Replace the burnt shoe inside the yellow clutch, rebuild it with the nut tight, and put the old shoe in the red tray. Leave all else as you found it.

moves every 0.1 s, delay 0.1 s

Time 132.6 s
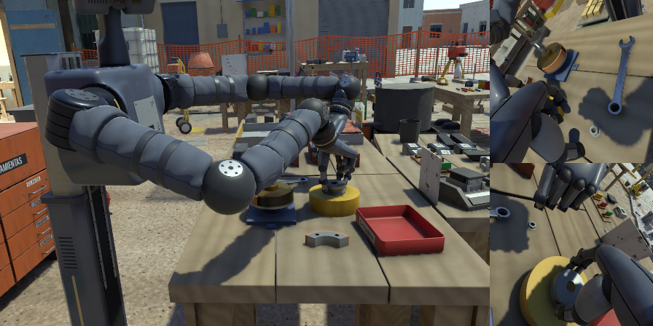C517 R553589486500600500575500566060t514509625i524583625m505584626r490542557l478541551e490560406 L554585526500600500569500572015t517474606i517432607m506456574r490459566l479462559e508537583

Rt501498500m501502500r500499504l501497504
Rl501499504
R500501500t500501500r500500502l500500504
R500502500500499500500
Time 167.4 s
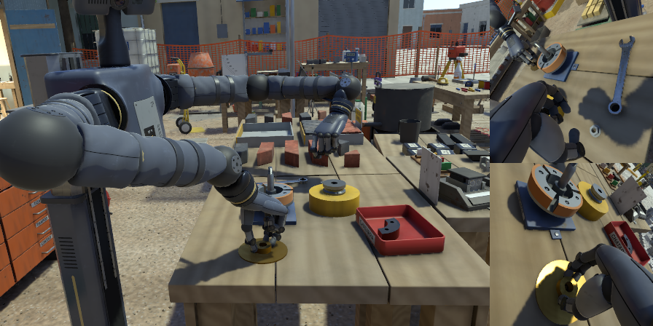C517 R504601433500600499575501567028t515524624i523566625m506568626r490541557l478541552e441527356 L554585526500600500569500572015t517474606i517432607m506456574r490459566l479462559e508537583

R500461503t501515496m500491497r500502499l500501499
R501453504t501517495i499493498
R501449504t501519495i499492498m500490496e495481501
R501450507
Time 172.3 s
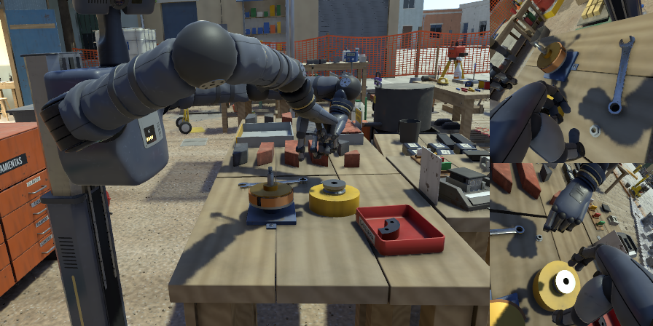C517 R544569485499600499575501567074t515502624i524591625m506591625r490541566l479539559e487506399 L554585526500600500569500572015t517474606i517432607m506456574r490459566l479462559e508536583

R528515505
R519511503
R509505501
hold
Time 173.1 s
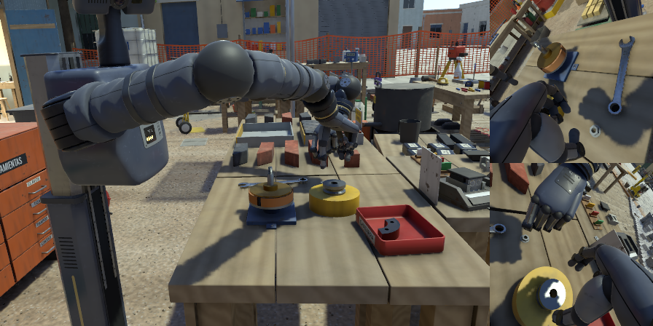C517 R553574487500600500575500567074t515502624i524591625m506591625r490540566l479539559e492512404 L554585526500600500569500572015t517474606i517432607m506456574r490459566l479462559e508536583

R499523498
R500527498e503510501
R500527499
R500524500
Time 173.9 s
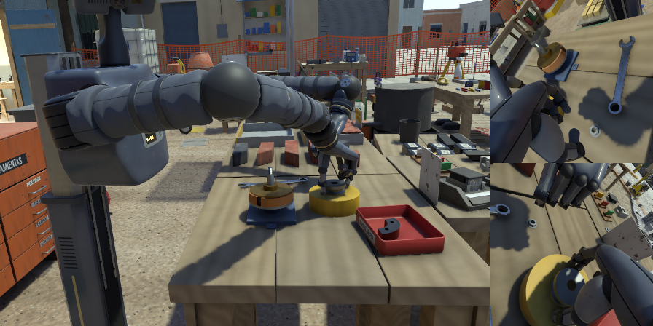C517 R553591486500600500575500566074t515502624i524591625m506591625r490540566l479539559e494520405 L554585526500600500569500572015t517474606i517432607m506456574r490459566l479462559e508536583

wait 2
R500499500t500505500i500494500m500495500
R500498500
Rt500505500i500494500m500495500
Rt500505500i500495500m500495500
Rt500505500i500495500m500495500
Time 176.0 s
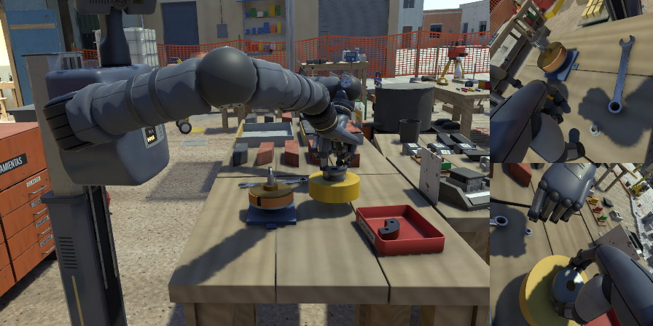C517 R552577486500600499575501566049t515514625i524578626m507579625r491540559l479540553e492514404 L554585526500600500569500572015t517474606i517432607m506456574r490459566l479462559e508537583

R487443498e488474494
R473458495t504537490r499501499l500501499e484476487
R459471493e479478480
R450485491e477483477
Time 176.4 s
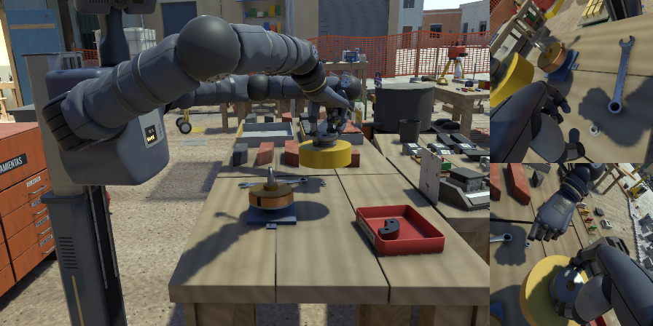C517 R544557484500600500575500566049t515514625i524578626m507579625r490541557l478541551e486503400 L554585526500600500569500572015t517474606i517432607m506456574r490459566l479462559e508536583

R447494490m499481495r500501499l500501500e477487477
R448499490e478491478
R452499492e479491481
R463498494e483493487
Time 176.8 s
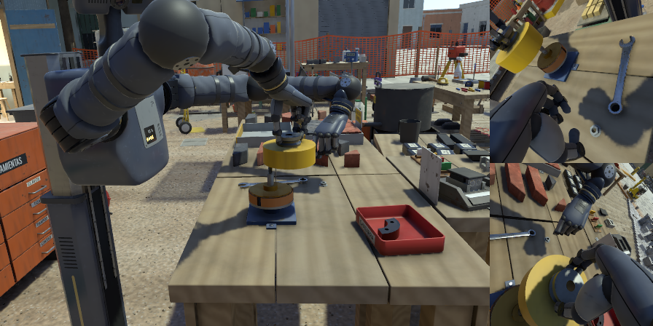C517 R521556479500600500575500566049t516514625i524578626m506579626r490542556l478542551e476497389 L554585526500600500569500572015t517474606i517432607m506456574r490459566l479462559e508536583

R475497496e489496492
R487497498e495498496
Rt501537489r500501499e498499499
hold
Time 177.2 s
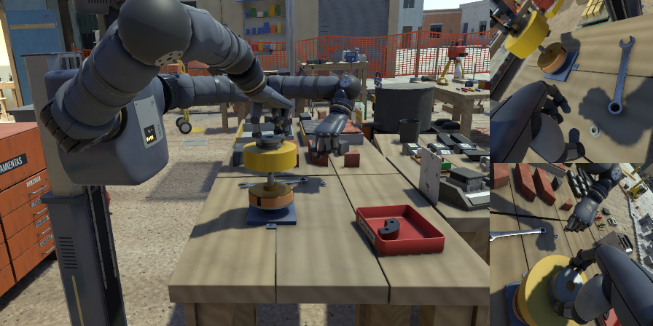C517 R512556477500600500575500566049t516514625i524578626m506578626r490542556l478542551e471495384 L554584526500600500569500572015t517474606i517432607m506456574r490459566l479462559e508536583

hold
R499496500
hold
R498499500 L499505500
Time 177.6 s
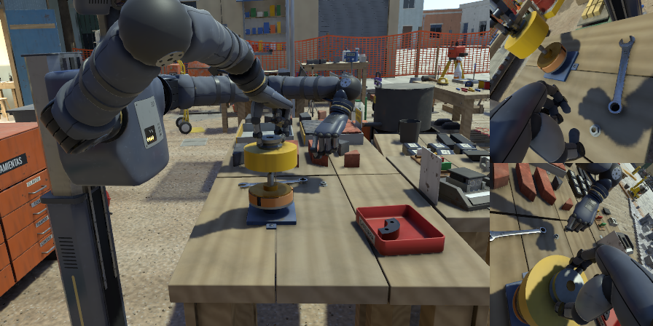C517 R512556477500600500575500566049t516514625i524578626m506579626r490543556l478542551e471495384 L554585526500600500569500572015t517474606i517432607m506456574r490459566l479462559e508537583

R498503500 L499514500500499500500
R498509500 L499521501500498500500
R498514500 L499524501500497500500
R498517500e505505502 L499525500
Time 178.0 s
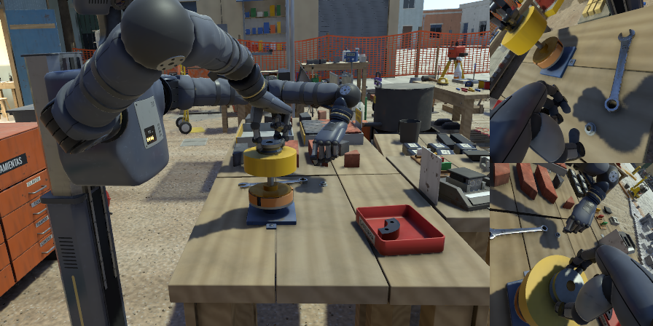C517 R512561477500600500575500566049t516514625i524578626m506579626r490543556l478542551e473498384 L554593526500600500567500574015t517474606i517432607m506456574r490459566l479462559e508541583

R499518500e506506502 L499523500500498499500
R499518500e506508502 L499520500
R499518500e506509502 L499516501
R499517500e506509502 L499512500
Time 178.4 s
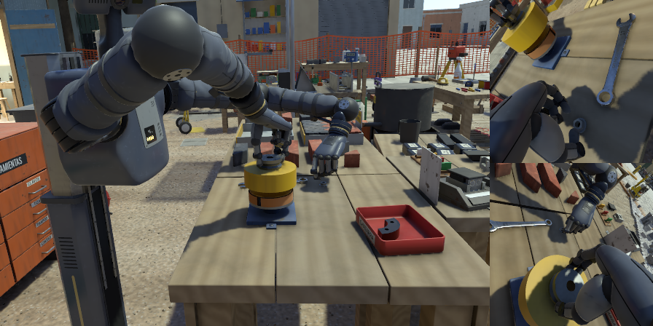C517 R512571477500600499575501566049t516514625i524578626m506579626r490543556l478542551e475502385 L554602527500600500566500575015t517474606i517432607m506456574r490459566l479462559e507545583

R499515500500500500500e506509502 L499511500
R499513500e505508502 L499508500
R499510500e503506500 L499503500
R498505500e502503501
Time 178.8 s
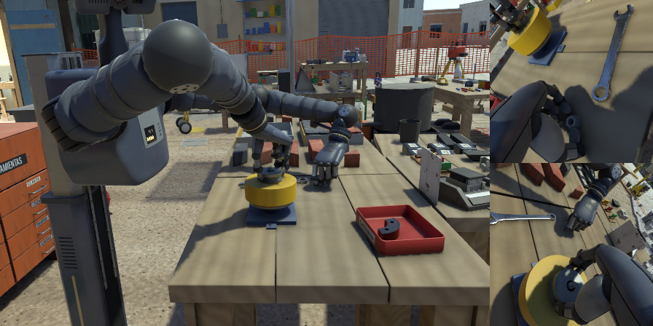C517 R512578477500600500575501566049t516514625i524578626m506579626r490543556l478542551e478506385 L554606526500600500566500575015t517474606i517432607m506456574r490459566l479462559e507546583

Re500499501
hold
Rt501536490
L500499500
R499496500
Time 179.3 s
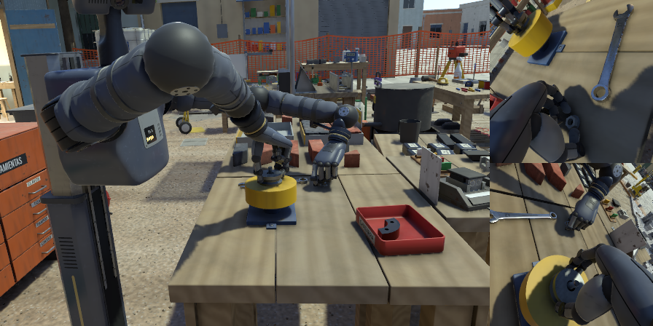C517 R512579477500600500575500566049t515514625i524578626m505579626r490543556l478542551e478506385 L554606527500600500566500575015t517474606i517432607m506456574r490459566l479462559e507546583

hold
R500497500
hold
R499496500
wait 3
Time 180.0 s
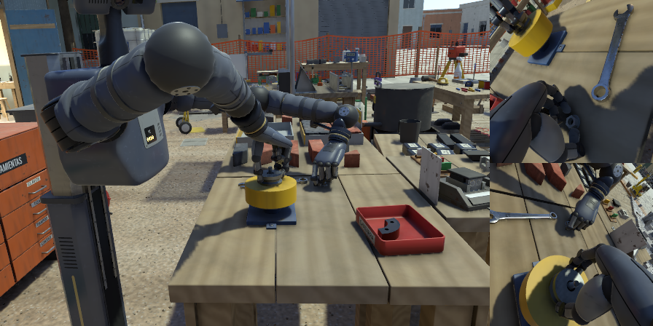C517 R512579477500600500575501566049t515514625i524578626m505579626r490543556l478542551e478506385 L554606527500600500566500575015t517474606i517432607m506456574r490459566l479462559e507546583

R499501500500499500500t501526494i498486497m501486496 Lt500495500i500505500
R499502500t500508499i500496499m500496499
Rt500499500i500501500m500501500 L499500500500499500500i500505500
Rt500498500i500502500m500502500 L500500500t500498500i500505500
Rt500497500i500503500m500503500 Li500505500
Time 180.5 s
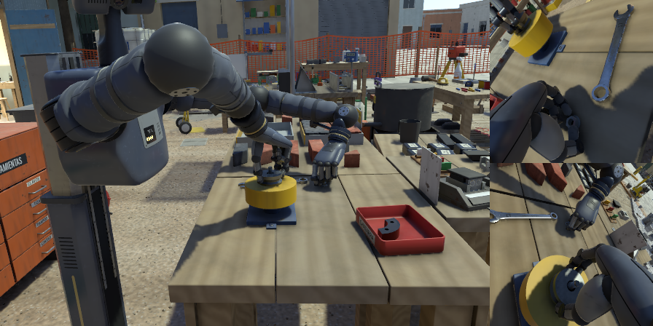C517 R512579477500600500574500567052t515513624i524579625m506580626r490543556l478542551e478506385 L554606526501600500566499575008t517470607i518437608m506456574r490459566l479462559e507546583

Rt500496500i500504500m500504500r500500501 Lt500498500i500505500
Rt500489500i500512500m500511500r500499502l500500503 Lt500501499i500501499
R500498500500501500500i500509500m500509500r500498506l501498505 Lt501498498i501502498m500500499r500500499l500499499
R500487500t500495500r500499504l501497504 Lt501496497i501504497m500500497r500500497l501499498
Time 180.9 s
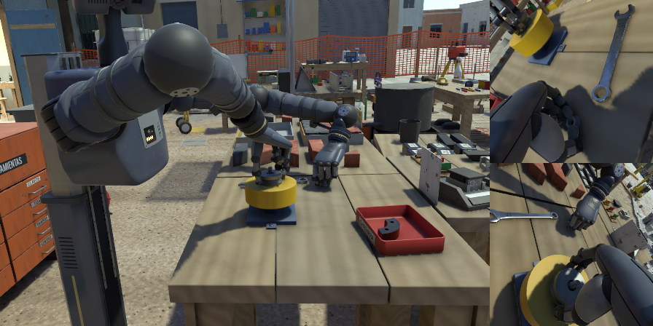C517 R512579477500600500574501567070t514504625i524589626m506589626r490542558l478542553e478506385 L554606526500600500565500576006t517470606i518440608m506456574r490459566l479461559e507546583

R500475498r500497504l501498504 L500499500t501495498l501500497
R501470486500502500500r500498504l500499503 L499493500t500495498i501507497m500500497r500500497l501500497
R502471472500504500500m501500499l500500502 L498484499500499500500m500500497r500500497
R502480460500505500500i499500500l500500502e467497473 L497473496500496500500m500500497r500500497l500500498
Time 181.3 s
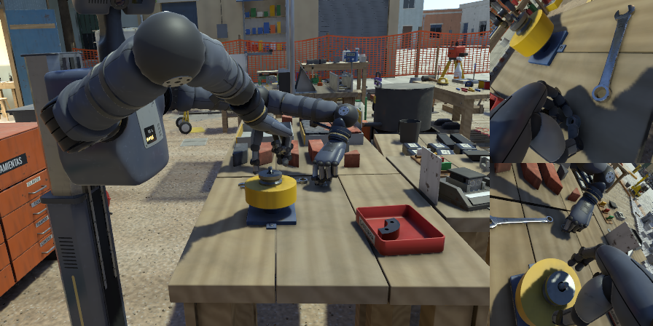C517 R512569473500600500576500565075t514502625i524591625m506592626r490539564l479539558e471501380 L554604527500600500565500576005t518468606i518440608m506456570r490460562l479461556e507545583

R503489453500506500500r500501501e465504471 L496464495500492500500m500500497r500500497l500500498
R504494451500506500500t501501500r500501501e464510471 L494455494500490500500
R504494451499506500500r500501501 L493450493499488500500m500500497r500499497l500499498
R504494451499507500500 L492451492500485501500
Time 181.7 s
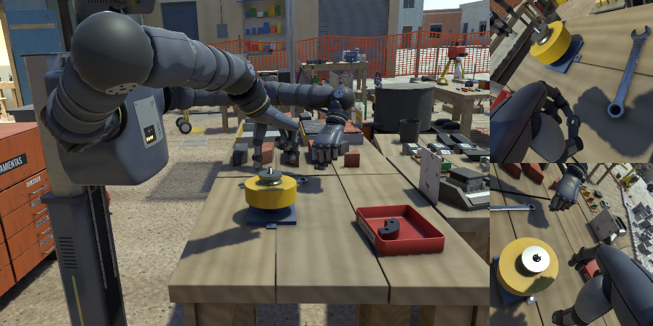C517 R514564455500600500581500559075t515502625i523591625m507592625r490540565l478539559e459503370 L552589524501600500557499582005t518468606i518440608m507456567r490460559l479461554e505540587

R504494450500507500500 L490456490500482501500m500500497e493480515
R504494450500507500500 L488468487499479500500m500499498r499499499l500499499e489484517
R504494450499506500500 L486481485499476500500
R504494451499506500500 L486491485500474500500
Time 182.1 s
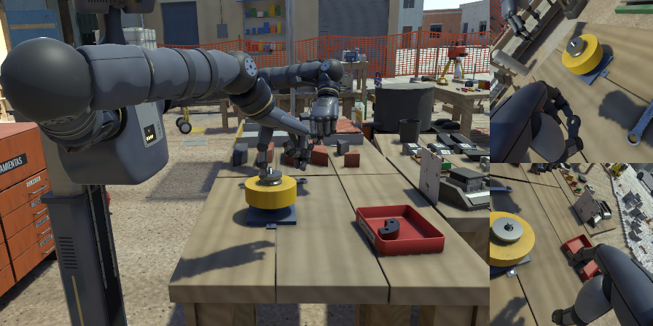C517 R517561431500600500587500549074t515503625i523591625m507592625r490540566l479539560e440512358 L547570519501600500529500596005t518468606i518440608m507456564r490458557l478459552e500531596

R504494452500507500500 L486497485500474500500m500499499r500499499l500499499
R504495453500507500500 L486499485499474501500e490492512
R504495455500506500500 L486499485500474501500
R503495465499504500500 L486499485500474500500
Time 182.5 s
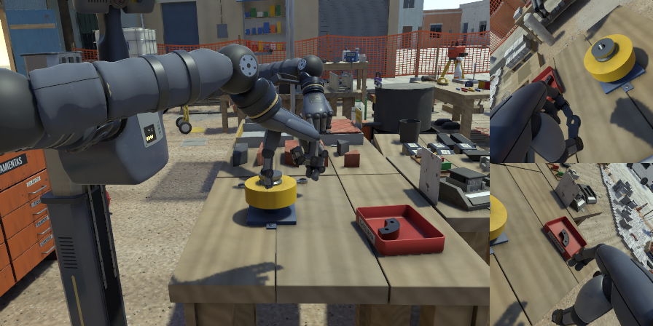C517 R519559409500600500592500540074t515503625i523591625m507592625r490540566l479539560e430519354 L541569512500600500489500599006t518468606i518440608m506455563r490457556l478458551e496528601

R502497476499503500500e492501499 L486500485500474500500
R501499488 L486501486500474500500
R501499497 L486500485500475500500
L486500484499475500500
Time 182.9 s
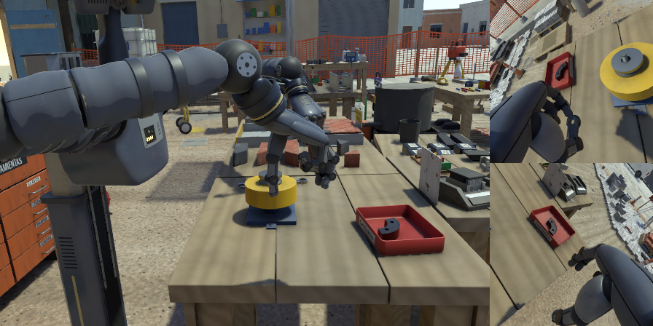C517 R520558401500600500593500537074t515503625i523591625m507592625r490540566l479539560e428519354 L536569506500600501457500590006t518468606i518440608m506455563r490457556l478458551e495524601

L486500484499474500500
L486501485500474501500e512488480
L486501485500474501500e514486476
L486500485500474500500e516488470
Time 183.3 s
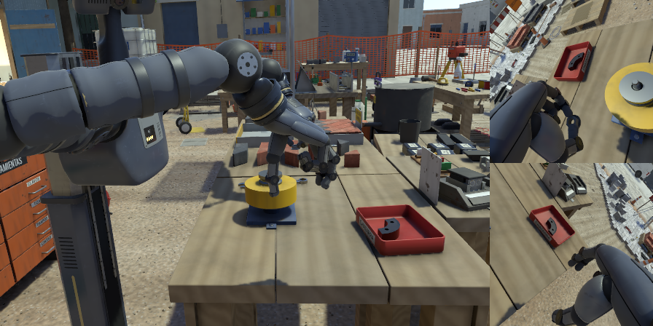C517 R520558401500600500593500537074t515503625i523591625m507592625r490540566l479539560e428519354 L530569499500600500426500567006t518468606i518440608m506455563r490457556l478458551e499520596

L486501485500474499500e517489466
L486502484500474500500e517489462
L486501484500474500500e516489458
L486501485500474500500e514490455
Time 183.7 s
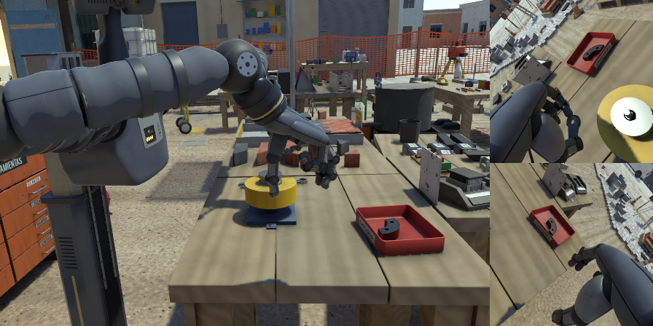C517 R520558401500600499593500537074t515503625i523591625m507592625r490540566l479539560e428519354 L524569492500600500406500534006t518468606i518440608m506455563r490457556l478458551e506515582

L486501485500474500500e512492454
L486502485500474500500e509493453
L486502484500474500500e504488451
L486502484500475501500e498478454
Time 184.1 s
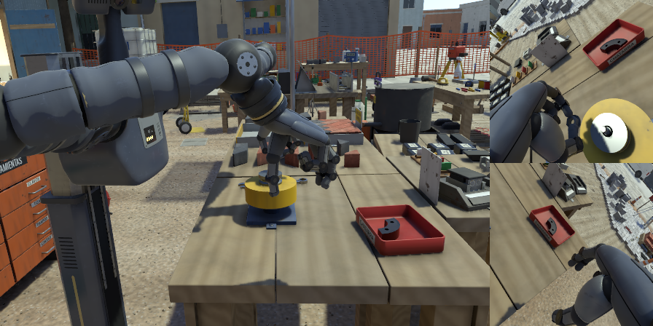C517 R520558401500600499593500537074t515503625i523591625m507592625r490540566l479539560e428519354 L517570484501600500401501490006t518468606i518440608m506455563r490457556l478458551e513510556

L487501486500477500500e493475458
L490501489500481500500e494483469
L493501493499486500500e494489478
L497500497500493500500e496493488
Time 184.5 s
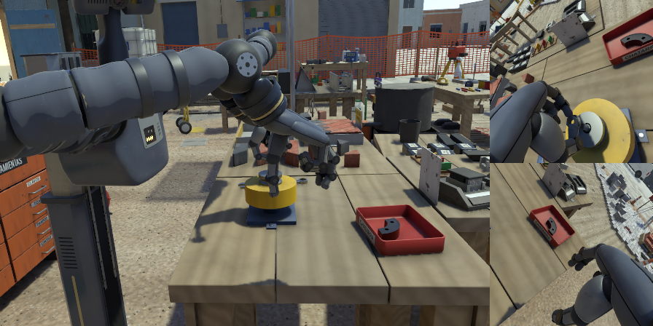C517 R520558400500600500593500537074t515503625i523591625m507592625r490540566l479539560e428519354 L512571478500600500409500459006t518468606i518440608m506455563r490457556l478458551e510502542

hold
hold
hold
L499500500
L499501500499500501500t498495497
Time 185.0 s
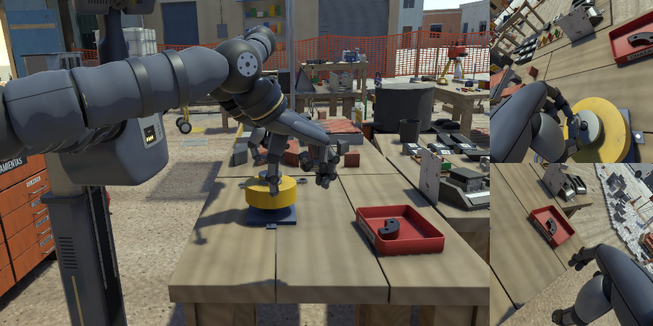C517 R520558401500600500593500537074t515503625i523591625m507592625r490540566l479539560e428519354 L512571478501600500410501456006t518468606i518440608m506455563r490457556l478458551e510501541

L501504500496501502500
L502507500494502503500
L501508500495502502500
L500508500
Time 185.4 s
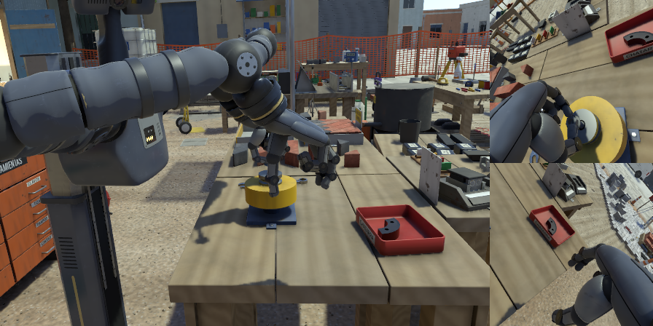C517 R520558400500600500593500537074t515503625i523591625m507592625r490540566l479539560e428519354 L512573478498600495410496457005t517468606i518440608m506455563r490457556l478458551e511503544

L500508500
L500507500
hold
hold
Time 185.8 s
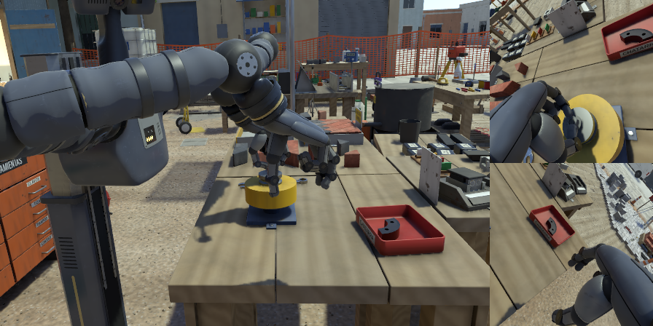C517 R520558400500600500593500537074t515503625i523591625m507592625r490540566l479539560e428519354 L512576477498600493409495458005t516468606i518440608m506455563r490457556l478458551e512505544

L500502500500510500500t501493496i502510495
L500502500500521500500
L500502500500530501500e500500525
L500502500500536501500
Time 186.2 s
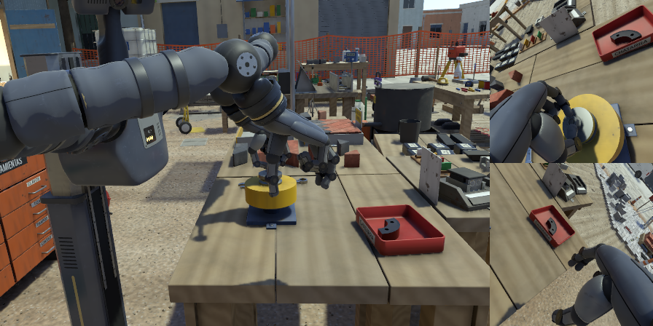C517 R520558401500600500593500537074t515503625i523591625m507592625r490540566l479539560e428519354 L512576478497600494404495472005t517468606i519440608m506455563r490457556l478458551e512505548

L500502499500534500500
L500502499500526500500
L499502500500515500500
L499502500
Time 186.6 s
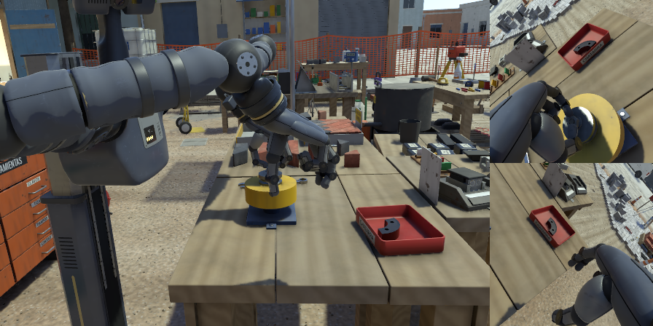C517 R520558401500600499593500537074t515503625i523591625m507592625r490540566l479539560e428519354 L512576478494600496402495520005t517468606i519440608m506455563r490457556l478458551e511507561

hold
hold
L500500500
hold
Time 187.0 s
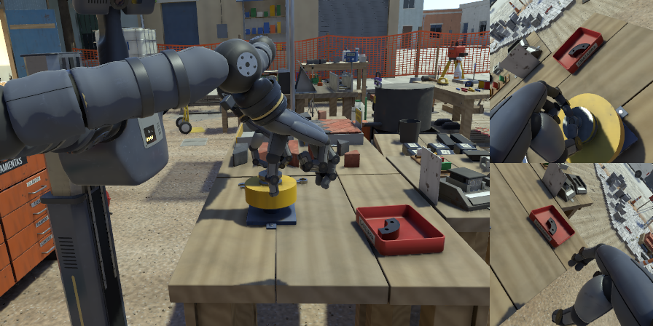C517 R520558401500600500593500537074t515503625i523591625m507592625r490540566l479539560e428519354 L512576478494600496403495523005t517468606i519440608m506455563r490457556l478458551e511507561

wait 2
L499501500500499500500t501493497i501509496
L499502500t500497499i500504499
Lt500501500i500499500
L499502498501501499500t500502500i500498500
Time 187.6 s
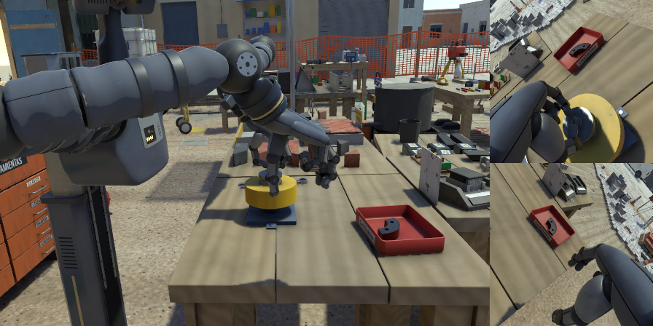C517 R520558401500600500593500537074t515503625i523591625m507592625r490540566l479539560e428519354 L512576477494600496403495522006t517468607i519440608m506455563r490457556l478458551e511507561

L496501490502501496500t500504502i500497500
L495499484503500494500t500505501i500496500
L502499491502500496500t500503500i499495500m500501504r500500503l500501503
L510499504m500502507r500501504
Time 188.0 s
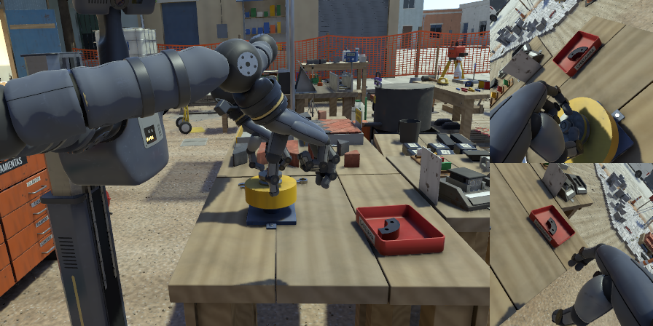C517 R520558400500600500593500537074t515503625i523591625m507592625r490540566l479539560e428519354 L512576473500600500403500522013t517473607i519435608m506455564r490457557l478458551e512506554

L511500517t500500499m500502507r500502507l501502506
L507500523m500500506l501501503
L502501523m500500505r500500503l500500503
L497501517r500500502l500500502e496496515
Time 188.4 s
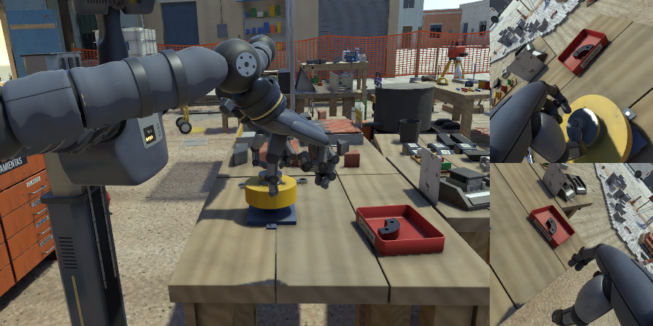C517 R520557400500600500593500537074t515503625i523591625m507592625r490540566l479539560e428519354 L514576480500600500403500522014t519474607i518433608m506456572r490459563l478460556e511507560

L489501506r500500502e498495500
L484499494
L486499484r500500502l501500501
L493500479
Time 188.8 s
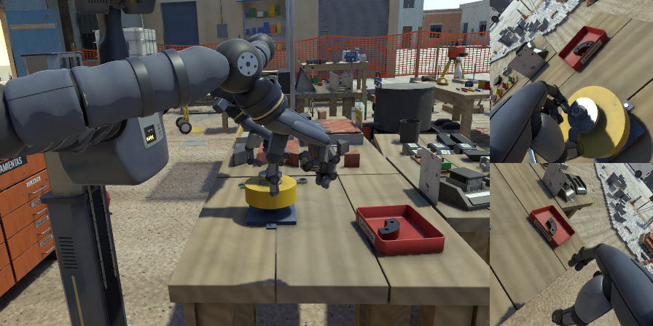C517 R520558401500600499593500537074t515503625i523591625m507592625r490540566l479539560e428519354 L510576481500600500402500522013t517473606i517432608m506457574r490459565l478460558e510505562

L499501477500501500500
L505501482i500505498l500501501
L511500494i500503499
L514500506i500501500
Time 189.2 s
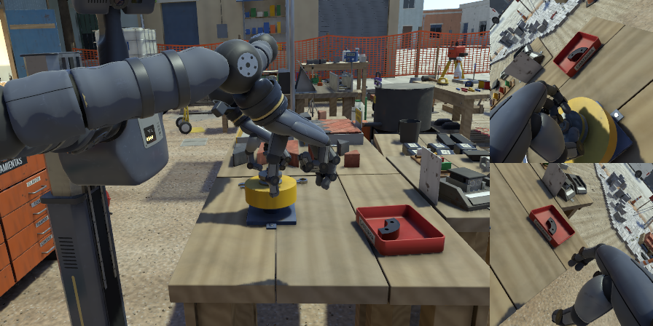C517 R520558400500600500593500537074t515503625i523591625m507592625r490540566l479539560e428519354 L511576473500600500403500523013t517473606i517433607m506457574r490459566l479461559e512506553

L512500517
L507500522i500499500e496499524
L501501522e496498522
L496500518t496498499e497499516
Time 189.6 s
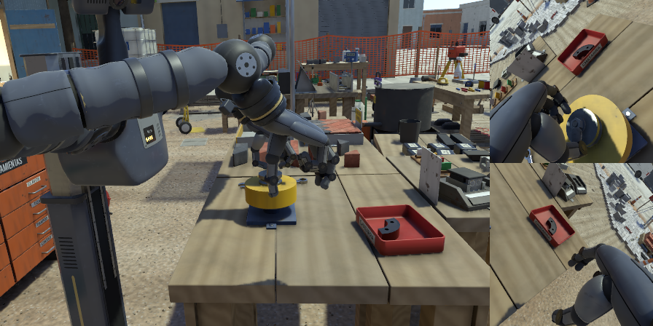C517 R520558400500600500593500537074t515503625i523591625m507592625r490540566l479539560e428519354 L514576480500600500403500523014t519474607i517433608m506457574r490459566l479461560e511506560

L490500507e499498502
L486500495e501497489
L486500484e502497478
L492500478
